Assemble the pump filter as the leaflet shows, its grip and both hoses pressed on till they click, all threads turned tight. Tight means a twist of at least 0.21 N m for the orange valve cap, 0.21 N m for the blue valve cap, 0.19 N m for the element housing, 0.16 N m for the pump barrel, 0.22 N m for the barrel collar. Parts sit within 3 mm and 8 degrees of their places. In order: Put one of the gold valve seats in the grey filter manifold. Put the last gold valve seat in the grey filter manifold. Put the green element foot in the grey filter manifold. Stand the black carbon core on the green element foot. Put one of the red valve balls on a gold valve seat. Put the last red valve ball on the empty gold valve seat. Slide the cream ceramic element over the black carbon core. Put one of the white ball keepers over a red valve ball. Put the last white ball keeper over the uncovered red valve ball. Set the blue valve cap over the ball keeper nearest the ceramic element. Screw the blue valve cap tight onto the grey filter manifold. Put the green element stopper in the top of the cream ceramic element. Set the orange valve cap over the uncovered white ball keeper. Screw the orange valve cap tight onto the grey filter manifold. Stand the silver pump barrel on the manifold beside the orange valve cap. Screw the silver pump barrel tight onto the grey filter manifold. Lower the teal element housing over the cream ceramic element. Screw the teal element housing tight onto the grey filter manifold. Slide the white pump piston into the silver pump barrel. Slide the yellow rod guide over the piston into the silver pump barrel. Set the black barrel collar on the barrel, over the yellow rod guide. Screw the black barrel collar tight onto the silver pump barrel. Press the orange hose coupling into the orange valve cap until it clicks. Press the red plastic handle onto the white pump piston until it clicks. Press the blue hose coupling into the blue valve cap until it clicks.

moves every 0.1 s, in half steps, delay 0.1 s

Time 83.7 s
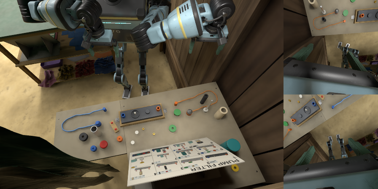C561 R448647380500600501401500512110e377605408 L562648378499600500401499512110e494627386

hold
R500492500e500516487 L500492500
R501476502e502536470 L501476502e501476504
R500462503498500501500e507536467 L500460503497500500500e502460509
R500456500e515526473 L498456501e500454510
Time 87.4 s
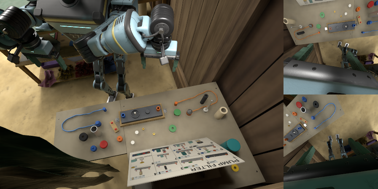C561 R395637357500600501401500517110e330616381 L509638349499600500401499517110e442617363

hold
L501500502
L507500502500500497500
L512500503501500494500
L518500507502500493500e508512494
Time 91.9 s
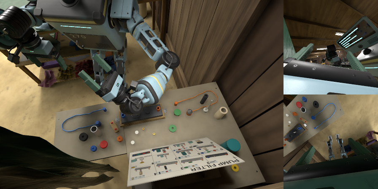C561 R395637357500600501401500517110e330616381 L447605333440431540510543590110e520660374

L402570507464496457500e458482469
L411574506464498457500e458482469
L418578502463498455500e462478474
L430582501465498454500e466474476
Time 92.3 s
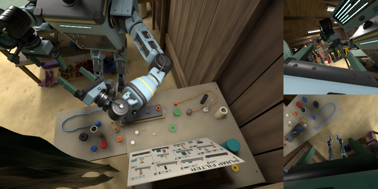C561 R395637357500600501401500517110e330616381 L426621334422465552524559577110e511656367

L443580498467500454500e468470479
L455584494469500453500e471470482
L467580490471500452500e472470484
L477578487471500452500e473470485
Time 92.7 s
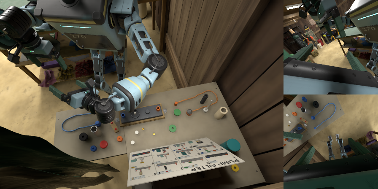C561 R395637357500600501401500517110e330616381 L413639333417506555545565561110e504651362

L489578483472500451500e479468489
L500572480474498450500e479468489
L510566474475496451500e480472490
L518558471476496453500
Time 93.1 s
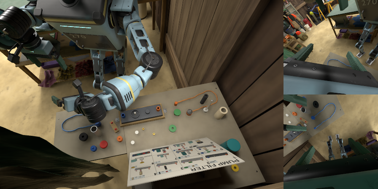C561 R395637357500600501401500517110e330616381 L409655330427546550568555549110e499644360

L524550469477494454500
L530542470479492456500
L534536466480492457500e488476497
L539530465479492460500e486480495
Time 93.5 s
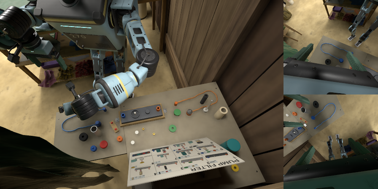C561 R395637357500600501401500517110e330616381 L414667324446576537582536545110e496637358

L539524465481490462500e488478497
L537514466480490465500e488476497
L536510467483490468500
L534506469482492471500
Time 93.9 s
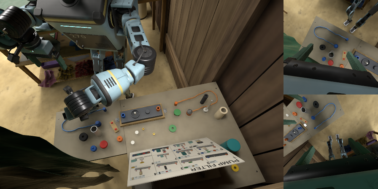C561 R395637357500600501401500517110e330616381 L422672316468592522587518547110e493633358

L534502472483492475500
L532500476484492477500
L528498478487492480500
L523496480489494483500
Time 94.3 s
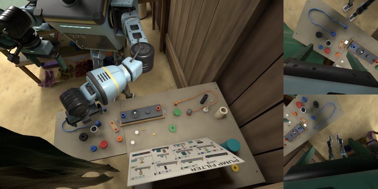C561 R395637357500600501401500517110e330616381 L430673310486599510586507551110e492629358

L519496483491494485500
L516496485491494489500
L513496490494496492500
L509496493495498494500e500506500
